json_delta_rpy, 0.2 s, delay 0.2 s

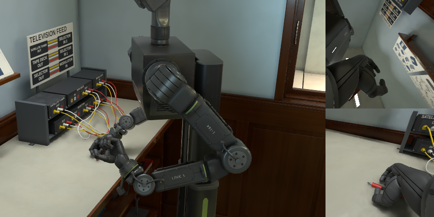R 246 -309 6, 25 48 -84, 89 -46 0, 10, tips 14 23 90, 14 56 92, 5 37 62, -8 34 56, -18 33 50. L 285 156 291, 91 3 41, 17 89 -43, 11, tips 14 -23 91, 14 -56 92, 6 -37 63, -8 -34 56, -18 -33 50. Base. Camera 345 1395 892, -20 -91 -36, -98 21 3

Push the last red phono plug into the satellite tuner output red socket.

{}
